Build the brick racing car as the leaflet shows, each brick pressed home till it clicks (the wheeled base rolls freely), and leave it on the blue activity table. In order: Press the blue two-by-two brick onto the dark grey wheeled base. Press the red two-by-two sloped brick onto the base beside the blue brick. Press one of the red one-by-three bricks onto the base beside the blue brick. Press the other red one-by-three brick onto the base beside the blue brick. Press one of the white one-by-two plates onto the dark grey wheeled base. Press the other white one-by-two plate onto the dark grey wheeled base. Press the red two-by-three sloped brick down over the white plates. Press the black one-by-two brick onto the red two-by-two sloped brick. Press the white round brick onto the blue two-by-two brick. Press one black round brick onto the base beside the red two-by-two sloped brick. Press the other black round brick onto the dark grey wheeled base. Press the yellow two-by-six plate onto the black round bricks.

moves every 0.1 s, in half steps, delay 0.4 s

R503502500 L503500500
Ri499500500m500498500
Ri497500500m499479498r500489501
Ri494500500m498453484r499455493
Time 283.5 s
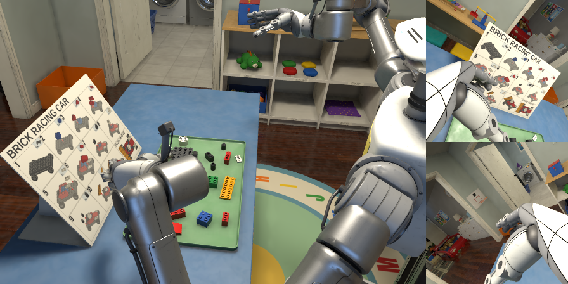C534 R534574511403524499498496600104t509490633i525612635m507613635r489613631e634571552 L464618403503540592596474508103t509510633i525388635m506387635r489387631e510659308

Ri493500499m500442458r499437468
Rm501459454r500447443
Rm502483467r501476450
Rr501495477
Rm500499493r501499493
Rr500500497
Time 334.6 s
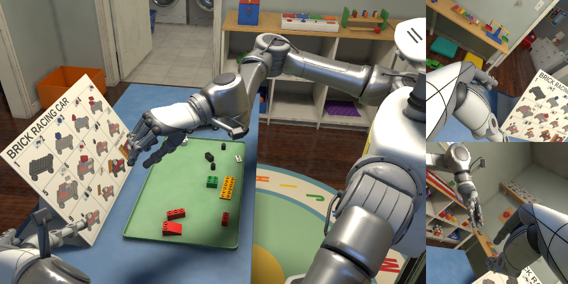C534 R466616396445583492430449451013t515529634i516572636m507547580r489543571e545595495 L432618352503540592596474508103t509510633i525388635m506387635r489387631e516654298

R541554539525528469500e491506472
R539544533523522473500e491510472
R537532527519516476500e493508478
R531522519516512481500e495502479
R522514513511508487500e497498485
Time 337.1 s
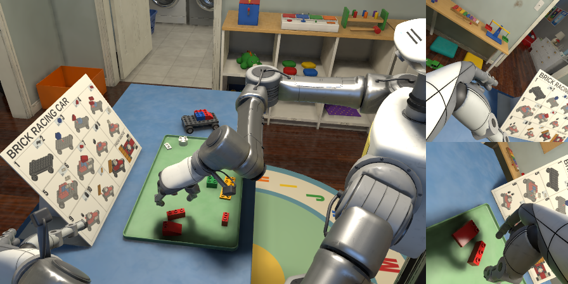C534 R481660415492593536402499479036t513514634i516587636m507547580r489543571e542613487 L433618352503540592596474508103t509510633i525388635m506387635r489387631e516654298

R502530499499502498500
R500538500
R501538502
R503530500
R503524500e499504496
hold
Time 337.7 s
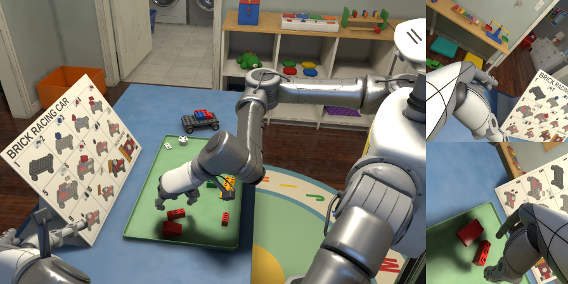C534 R481665415493593535402500480036t513514634i516587636m507547580r489543571e542616486 L432618352503540592596474508103t509510633i525388635m506387635r489387631e516654298

R503504500
hold
Rt501505500i500497500
Rt501506500i500493500
Ri500495500
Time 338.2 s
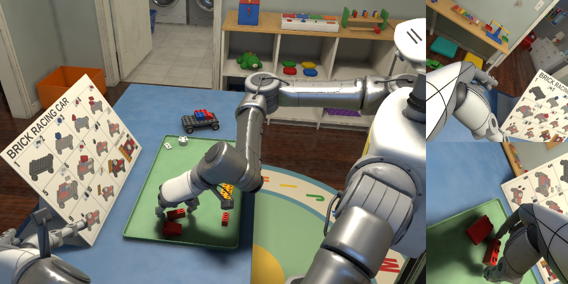C534 R481670415493593535402500480036t513514634i516587636m507547580r489543571e542618486 L433618352503540592596474508103t509510633i525388635m506387635r489387631e516654298

Rt501503500i500495500
Ri500495500
Ri500495499
Rt500507499i501490498m500500498r500500498
Rt501514498i502486497m500500496r500500497
Rt501516497i501486497r500500497
Rt501517497i501485497m500500497r500500497
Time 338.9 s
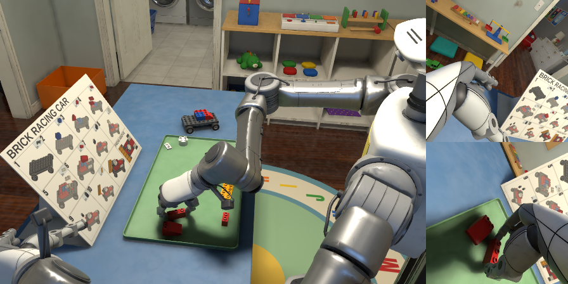C534 R481670415493593535402500480028t513519634i516580636m507547580r489543571e542618486 L433618352503540592596474508103t509510633i525388635m506387635r489387631e516654298

Rt501517497i501484497m500500497r500500497
Rt501516497m500500497r500500497
Rt501516497m500500497r500501497
R502490503t501516497m500500497r500501497
R503470508t501516497m500500497r500501497
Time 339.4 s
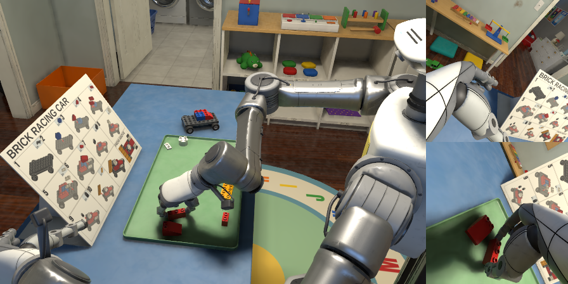C534 R481670415493593535402500480026t514520634i516579635m507547574r489544566e542618486 L433618352503540592596474508103t509510633i525388635m506387635r489387631e516654298

R505460531t501516497m500500497r500501497
R511464569t501516497m500501497
R517474604t501516497r500501498
R520484625t501516497r500501499e539484603
R522488631502502499500t501516497m500501499
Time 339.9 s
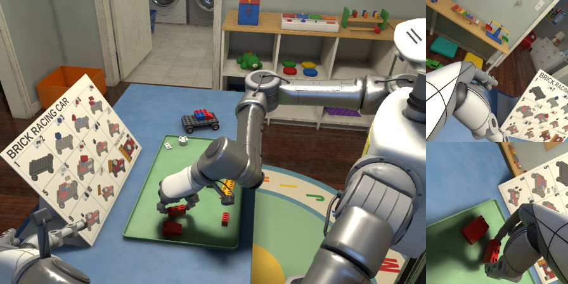C534 R481665417493593536402500480026t514520634i516579635m507547570r489545562e543616489 L432618352503540592596474508103t509510633i525388635m506387635r489387631e516654298

R521490633t501516497
R521492633t501516497
R521492636499502498500t500516497e576492600
R522492635t500516497e576486590
R521492633t500516497e580484582
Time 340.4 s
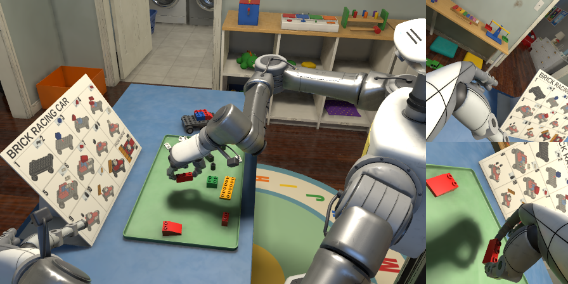C534 R486660448492593536402500480027t514520634i516579635m507549568r489546560e554613516 L433618352503540592596474508103t509510633i525388635m506387635r489387631e516654298

R521494633t500516497e583488576
R520490632t500516497e585484569
R521492633t500516497e587486560
R521492633500502500500t500516497e585484552 Le497494500
R520492629t500516497
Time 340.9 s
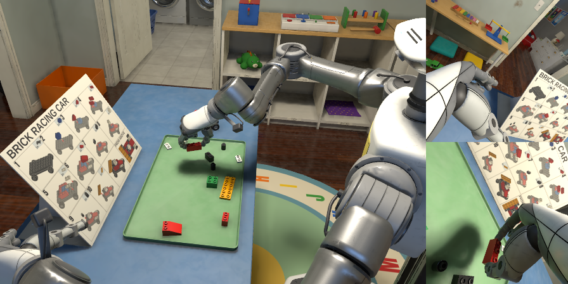C534 R491657487493593535402500481027t514520634i516579635m507549568r489546560e576611540 L432618352503540592596474508103t509510633i525388635m506387635r489387631e516654298

R521494619t500516497
R515496598t500516497
R512504571500502500500t500516497
R508508541t500516497
Rt500516497
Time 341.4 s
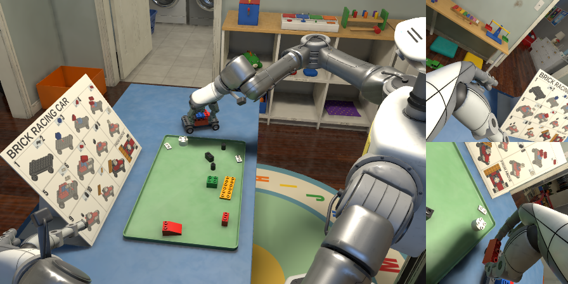C534 R496655520494593535402500481027t514520634i516579635m507549568r489546560e599608553 L433618352503540592596474508103t509510633i525388635m506387635r489387631e516654298

Rt500516497
R503500500t500516497
Rt500516497
R503506500t500516497
R500514500t500516497
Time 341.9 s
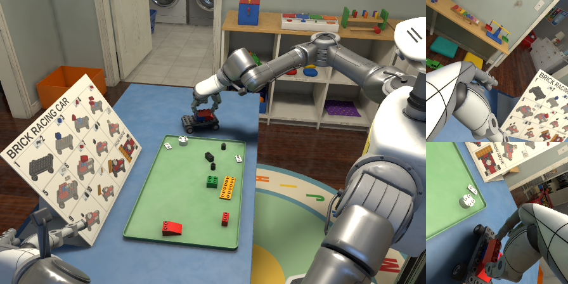C534 R497656527494593535402500482027t514520634i516579635m507549568r489546560e605608555 L432618352503540592596474508103t509510633i525388635m506387635r489387631e516654298

R500520500502500499500t499516497
R501522502t499516497
R501520502t499516497
R502518503t499516497
R502514503t499516497
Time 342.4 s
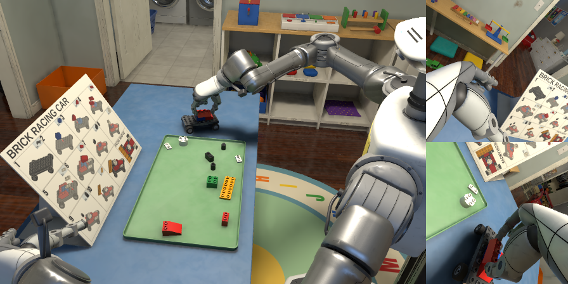C534 R497658527494593536402501482027t514520634i516579635m507549568r489546560e604609555 L433618352503540592596474508103t509510633i525388635m506387635r489387631e516654298

R503512500t499516497
R503508500t499516497
Rt499516497
Rt499516497
Rt499516497
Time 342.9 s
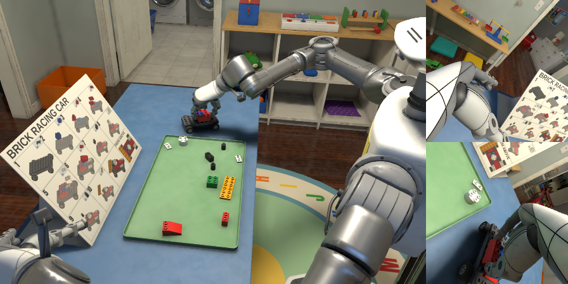C534 R497662528495593536402501482027t514520634i516579635m507549568r489546560e604612555 L433618352503540592596474508103t509510633i525388635m506387635r489387631e516654298

Rt499516497
Rt500523495i503477494
R501504502t500524494i503476493
R501508502t500526494i503475493
R501510502t500526494
R502514503t500525494
R502516506t500525494
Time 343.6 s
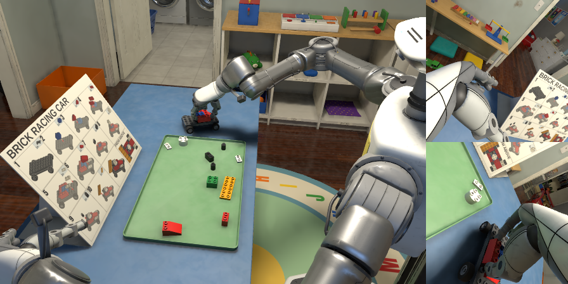C534 R497662528494593536402501482027t514521634i516579635m507549568r489546560e604612555 L433618352503540592596474508103t509510633i525388635m506387635r489387631e516654298

R502516506t500525494
R502512506500500500500t500525494
R504510505t500525494
R504504502t500525494
R504500502t500525494e497488500
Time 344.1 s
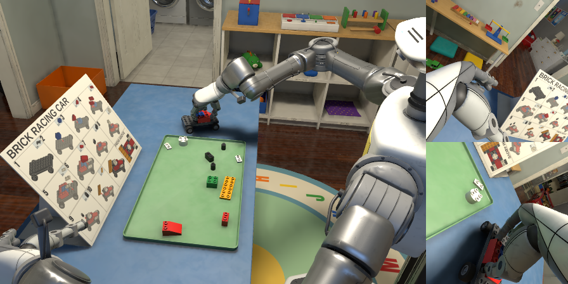C534 R497663528494593536402501482027t514520634i516578635m507549568r489546560e604613555 L433618352503540592596474508103t509510633i525388635m506387635r489387631e516654298

Rt499525494
Rt499525494
Rt499526494
Rt499526494
Rt499526494
